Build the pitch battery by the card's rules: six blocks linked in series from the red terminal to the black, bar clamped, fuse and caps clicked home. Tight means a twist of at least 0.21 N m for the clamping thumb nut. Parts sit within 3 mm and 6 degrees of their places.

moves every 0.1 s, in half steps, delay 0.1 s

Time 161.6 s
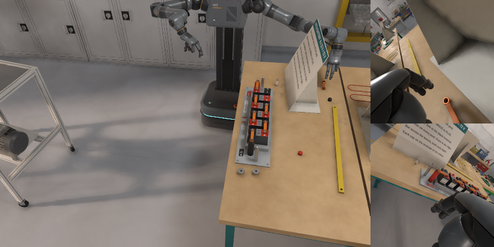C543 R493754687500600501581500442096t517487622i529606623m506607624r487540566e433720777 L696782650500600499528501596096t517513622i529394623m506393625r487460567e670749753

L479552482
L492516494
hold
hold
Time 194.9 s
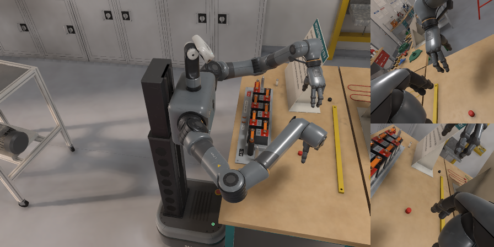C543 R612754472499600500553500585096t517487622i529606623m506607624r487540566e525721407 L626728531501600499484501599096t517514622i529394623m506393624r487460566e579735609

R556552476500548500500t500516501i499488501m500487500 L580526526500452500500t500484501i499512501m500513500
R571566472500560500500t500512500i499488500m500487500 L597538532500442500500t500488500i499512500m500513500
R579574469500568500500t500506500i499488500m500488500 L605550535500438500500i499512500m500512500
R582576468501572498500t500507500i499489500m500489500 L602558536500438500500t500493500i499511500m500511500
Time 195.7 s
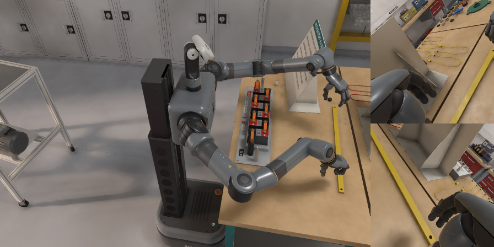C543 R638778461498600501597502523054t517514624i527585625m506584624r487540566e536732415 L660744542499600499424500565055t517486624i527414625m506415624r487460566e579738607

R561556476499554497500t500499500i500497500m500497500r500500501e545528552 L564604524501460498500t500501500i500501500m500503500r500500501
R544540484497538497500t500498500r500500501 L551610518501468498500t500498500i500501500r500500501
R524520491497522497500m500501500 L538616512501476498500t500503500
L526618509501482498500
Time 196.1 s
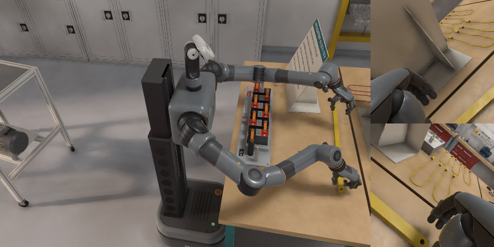C543 R653792455499600501597501477050t517514624i527580625m506580624r487540567e545739425 L677768548500600499406500535050t517485624i527418625m506419624r487460567e579744602

L515604505501490498500
L506586501501494498500
L502548501
L498518499
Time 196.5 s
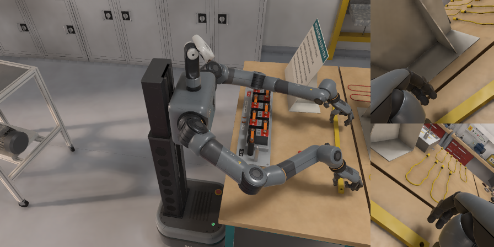C543 R654793455500600500596500474052t517513624i527581625m506581624r487540567e546740426 L681787550500600500404500527051t517487624i527419625m506419624r487460567e578751598

L498500499
hold
Rt500503500i500497500m500497500
R499506502t500505500i500495500m500495500
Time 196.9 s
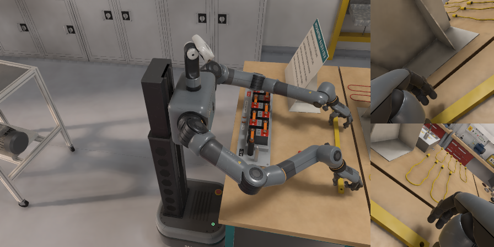C543 R654793455500600500596500474052t517512624i527581625m506581624r487540567e546740426 L681792550501600500403501526051t517487624i527419625m506419624r487460567e577753598

R498512505t500505500i500495500
R496516505502500501500t500504500i500495500m500495500
R497520503t500504500i499494500m500495500
R499522502t500504500i499494500m500495500
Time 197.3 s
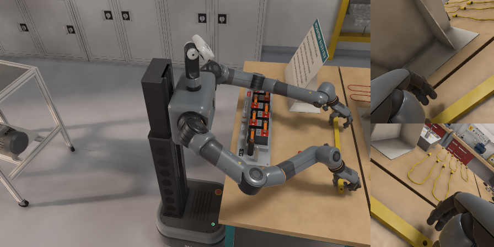C543 R654795456499600501596501474041t517517624i526575625m506576624r487540567e546741427 L681792550501600500403501526051t517487624i527419625m506419624r487460567e577753598

R498520504t500504500i499494500m500495500
R499518502t500505500i499494500m500495500
R498516499t500505500i499494500m500495500
Rt500505500i499494500m500495500
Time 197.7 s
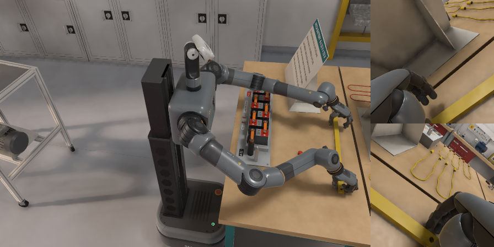C543 R653799456499600501596501474031t517522624i525568625m506570624r487540567e546743428 L681792550501600500403501526051t517487624i527419625m506419624r487460567e577753598

Rt500505500i500499500m500495500 L500500500
Rt500506499m500495500
Rt500506499m500495500
Rt500502500i500498500m500499500
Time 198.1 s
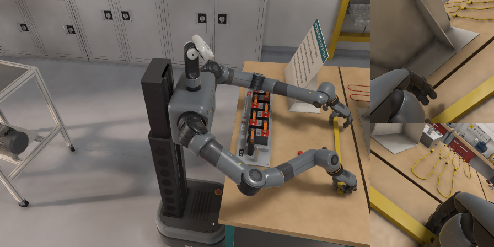C543 R653800456499600501596501474021t517527624i525564625m506563625r487540567e545743428 L681792550501600500403501526051t517487624i527419625m506419624r487460567e577753598

Rt501512497i499492498m500495498r500500499
Rt502524492i499487496m500489495r500500497
Rt504533487i499484494m500485493
Rr500500497
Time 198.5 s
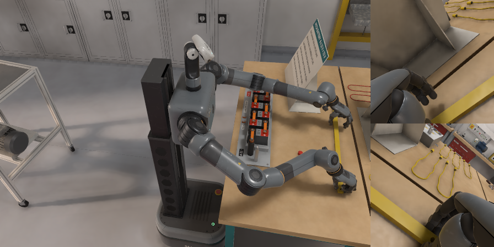C543 R653800456499600501596501474017t517529624i525562625m506562625r487540566e545743428 L681792550501600500403501526051t517487624i527419625m506419624r487460567e577753598

Rt504532487i499484494m500484493r500500497
R501502498r500500497
R497500488r500500497
R492498473
R488496453r500501497
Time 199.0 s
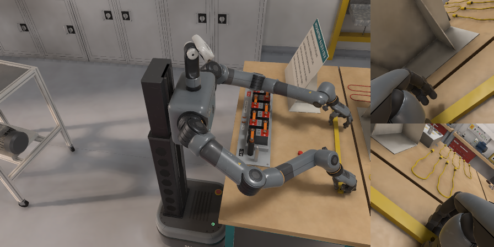C543 R653801455499600501597501474016t517530623i525562625m506562625r487540561e545743427 L681792550501600500403501526051t517487624i527419625m506419624r487460567e577753598

R485496443
R482496437e477486468
R480496435m500484492r500501498
R480494435
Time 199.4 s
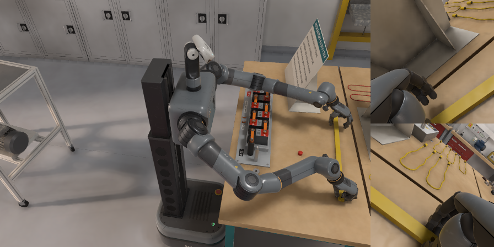C543 R650800446499600501596501474016t516530623i525562625m506562625r487541558e540742421 L681792549501600500403501526051t517487624i527419625m506419624r487460567e577753598

R480498435
R481498433
R481498433
R482498437
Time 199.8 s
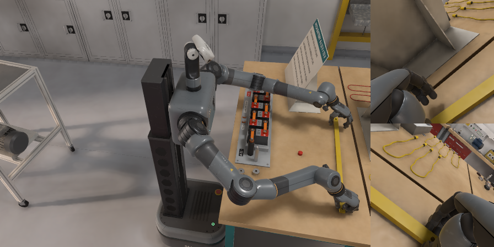C543 R646800430499600501596501474016t516530623i525562625m506562624r487542556e534740415 L681792549501600500403501526051t517487624i527419625m506419624r487460567e577753598

R483502440
R486502452
R491502466
R495502482
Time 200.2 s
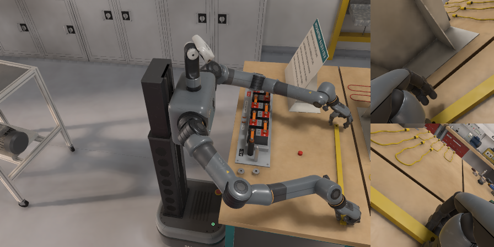C543 R642800417499600501596501474016t516530623i525562625m506562624r487542556e530739412 L681792549501600500403501526051t517487624i527419625m506419624r487460567e577753598

R498500495
hold
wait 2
L502506501499502502500t500497500i500502500m500503500
L501512503t500495500i500505500m500505500
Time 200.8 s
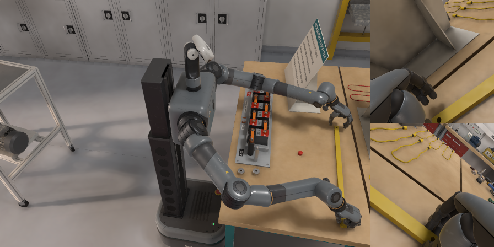C543 R642801415499600501596501474016t516530623i525562625m506562624r487542556e529739411 L681792550501600500403501526051t517487624i527419625m506419624r487460567e577753598

L501516503498502499500t500495500i500505500m500505500
L501520503t500496500i499506500m500505500
L501522503t500496500i499506499m500505500
L500522500t500496500i499507499m500505500
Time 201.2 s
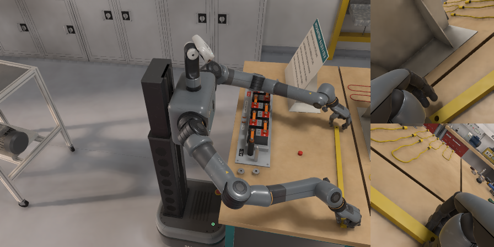C543 R642801415499600501596501474016t516530623i525562625m506562624r487542556e529739411 L681795550500600499404501527041t517482624i526424625m506425624r487460567e577754597

L500518500t500496500i499506500m500505500
L500516500t500496500m500505500
Lt500496500i500504500m500505500
Lt500495500i499506500m500505500
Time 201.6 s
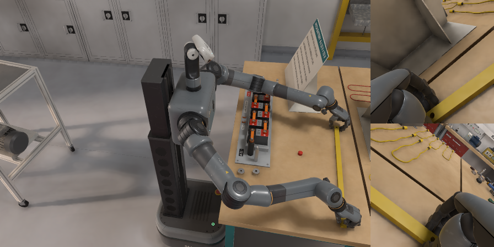C543 R642801415499600501596501474016t516530623i525562625m506562624r487542556e529739411 L682799550501600499404501527030t517478624i525432625m506431624r487460567e576755596

L500506500t500495500m500505500
Lt500494500i500505500m500505500
Lt501493500i500500499m500505500
Lt501492499i500499500m500505500
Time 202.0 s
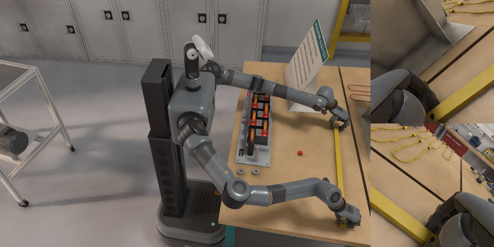C543 R642801415499600501596501474016t516529623i525562625m506562624r487542556e529739411 L681799550500600499404501527022t516476624i525438625m506437625r487460567e576755596

Lt501494499m500501500
Lt501485496i499507498m500505497r500500498
Lt503473491i499513496m500511494r500500497
Lt504465486i499516494m500516492r500500497
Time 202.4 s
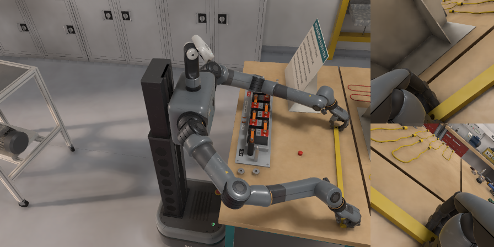C543 R642801415500600501596501474016t516530623i525562625m506562624r487542556e529739411 L681799550500600499404501527017t516473624i525439624m506439625r487460566e576755596

R500498500 L502504501t504467487r500500497
R500486500e500486496 L499492502r500500497
R496472500 L495476502r500500497
R483458504t505531487r500501500 L482458505r500500497e496490529
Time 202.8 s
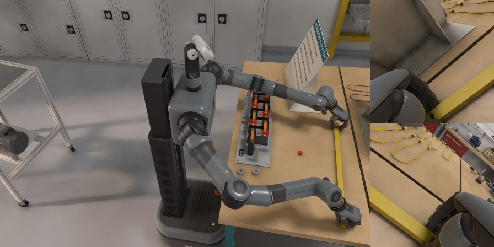C543 R642800415499600501596501474016t516530623i525562625m506562624r487542556e529738411 L681798550500600499404500527016t516472624i525439624m506439624r487460563e576755597

R468448508 L466448509e490492544
R454440510 L451438513r500499497
R446434514 L441434516500498500500
R443432515499498502500 L433432519
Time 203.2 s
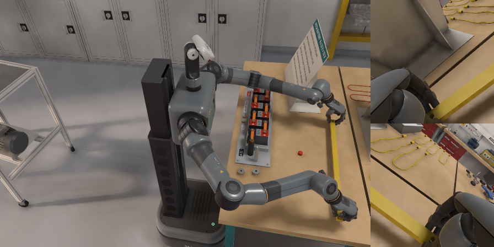C543 R636790416500600501596501474016t517530623i525562625m506562624r486543556e523732407 L675789552501600499404501527016t516472624i525439624m506439624r487460559e574754605

R441436516 L427434518m500516492r500499499
R439438515502496501500 L424436519501498503500
R437440514502496501500 L421438520501496503500
R435442515499496502500 L419442521499496502500r500499499
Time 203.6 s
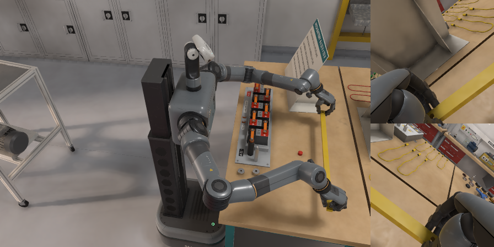C543 R624776420500600501597501476016t517530623i525562625m506562624r486543556e512724401 L660775555501600499403501526016t516471623i525439624m506439624r487458557e567753617

R434446517499496502500 L416446522499496502500
R436452518502496501500 L416452522502496501500e464484548
R439464515502496501500 L419462521502496501500
R451484511 L436482516501496503500
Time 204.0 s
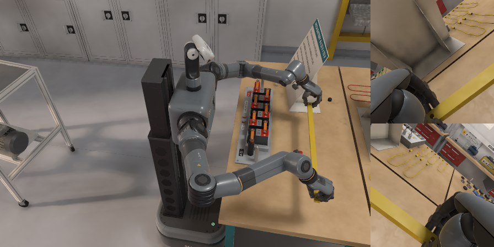C543 R608764424500600501598500479016t517530623i525562625m506562624r486543556e499713399 L640763560501600499403502522016t516471623i525439624m506439624r486457556e560751628

R468500508 L457500509
R486506503501498503500 L480506506
hold
L500498500
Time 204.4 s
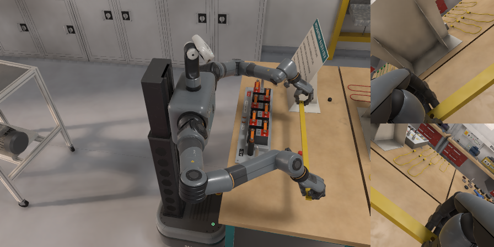C543 R602764425499600501598501481016t517530623i525562625m506562624r486543556e492708400 L632763562500600499402500521016t516471623i525439624m506439624r486457556e554751633

hold
B499500499
B492500492
B478500479
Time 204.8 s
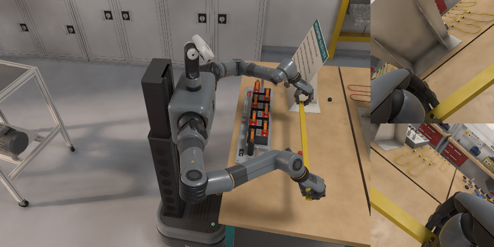C543 R602764425499600501598502481016t517530623i525562625m506562624r486543556e492708400 L632763562500600499402500521016t516471623i525439624m506439624r486457556e554751633

L494496499 B462501464
R486492498499502497500 B451502452
L487490499 B445503446
R494496499 B444503447
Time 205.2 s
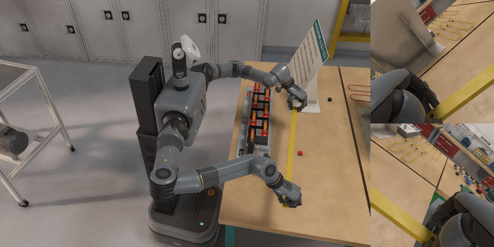C543 R579764418498600501596502471016t517530623i525562625m506562624r486543556e467708403 L621763552499600499405500530016t516471623i525439624m506439624r486457556e549751629

R502500501 B448502453
B457502463
B471501475
R504502500 B487500489
